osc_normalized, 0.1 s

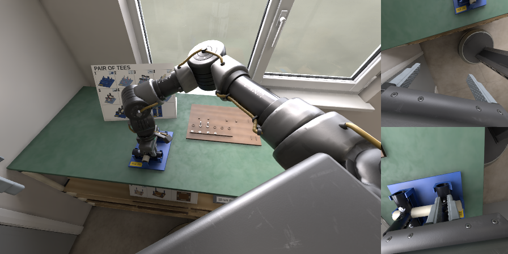R 495 -31 76, 0 0 -100, -87 49 0, 15. L 420 290 333, 0 0 -100, -87 -50 0, 110. Base. Camera 119 -32 661, 57 -27 -77, -43 -90 0

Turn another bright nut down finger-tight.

[0.000, 0.000, 0.000, -0.001, 0.001, 0.140, 0.82, 0.000, 0.000, 0.000, 0.000, 0.000, 0.000, -1.00, 0.000, 0.000, 0.000]
